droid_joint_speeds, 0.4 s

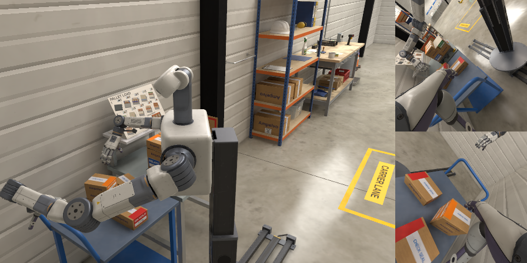R joints 17 64 -10 62 100 -80 -96, 469 -570 265, 10 -7 -99, 38 92 -2, 96, tips 15 -28 114, 21 122 114, 4 122 115, -13 122 112, -28 116 93. L joints 67 11 -57 48 -89 98 74, 607 58 329, 10 -8 -99, 72 70 2, 96, tips 15 28 114, 21 -121 114, 4 -122 115, -13 -122 112, -28 -118 91. Torso joints 837. Base. Camera 41 1144 1202, -4 -91 -41, -100 4 -1

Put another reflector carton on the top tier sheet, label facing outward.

[0.51, -0.47, -0.34, -0.28, -0.37, 0.06, 0.01, 0.00, 0.000, 0.000, 0.000, 0.000, 0.000, 0.000, 0.000, 0.000, 0.000, 0.000, 0.000, 0.000, 0.000, 0.000, 0.000, 0.00, 0.00, 0.00, 0.01, 0.00, 0.00, 0.00, 0.00, 0.000, 0.000, 0.000, 0.000, 0.000, 0.000, 0.000, 0.000, 0.000, 0.000, 0.000, 0.000, 0.000, 0.000, 0.000, 0.000, 0.000, 0.000, 0.000]
